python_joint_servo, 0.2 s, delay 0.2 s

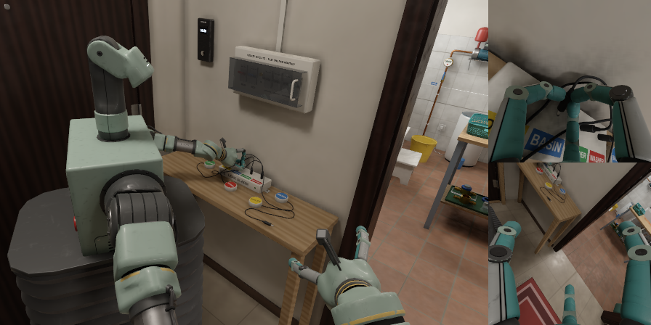R joints -9 64 46 115 -91 99 -160, 373 -382 1135, 50 73 -46, 85 -52 8, 142, tips 0 -82 147, 71 41 147, -71 41 147. L joints 26 62 -39 88 20 -41 -111, 613 550 873, 84 27 -47, 49 -2 87, 7, tips 0 10 130, 12 -8 132, -10 0 130. Torso joints 381. Base. Camera -2 -707 1569, 40 80 -45, 91 -41 7
right.servo_j([-0.149, 1.122, 0.803, 2.011, -1.592, 1.732, -2.785])
right.gripper.move(0.142)
right.move_thumb(0.000, -0.082, 0.147)
right.move_index(0.071, 0.041, 0.147)
right.move_middle(-0.071, 0.041, 0.147)
left.servo_j([0.459, 1.087, -0.689, 1.529, 0.349, -0.721, -1.946])
left.gripper.move(0.007)
left.move_thumb(0.000, 0.010, 0.130)
left.move_index(0.012, -0.008, 0.132)
left.move_middle(-0.010, 0.000, 0.130)
torso.move(0.381)
base.move(0.000, 0.000, 0.000)

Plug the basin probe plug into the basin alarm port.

right.servo_j([-0.149, 1.122, 0.804, 2.011, -1.592, 1.732, -2.785])
left.servo_j([0.462, 1.068, -0.692, 1.513, 0.334, -0.718, -1.947])
left.gripper.move(0.000)
left.move_thumb(0.000, 0.006, 0.126)
left.move_index(-0.001, 0.001, 0.123)
left.move_middle(0.001, 0.000, 0.123)
